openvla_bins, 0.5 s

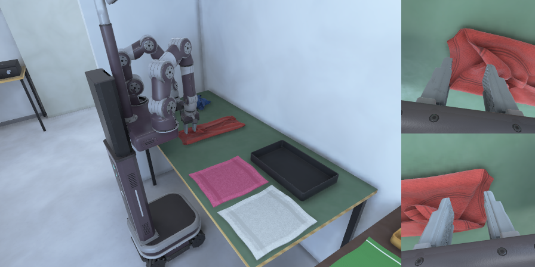R -63 -21 1494, -3 75 66, -87 30 -39, 43. L -134 -81 1600, 18 92 35, 86 -32 39, 43. Base. Camera 1629, -7 -85 -52

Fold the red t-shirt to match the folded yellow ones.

129 129 127 128 128 128 115 129 129 127 128 128 128 117 128 145 119
